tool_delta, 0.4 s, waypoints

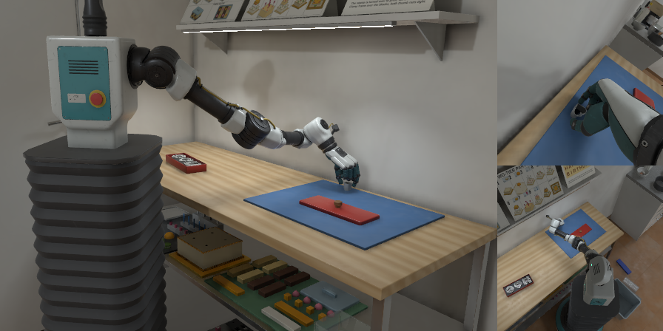R 365 465 1611, 13 98 16, 78 0 -62, 21, tips 15 21 124, 14 72 125, 7 43 74, -10 40 66, -21 39 60. Base. Camera 500, 0 25 97, 100 -1 0

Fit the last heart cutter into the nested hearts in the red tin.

R500500500500500500493t500506500i500493500m500500500r500500500l500500500 B500500500
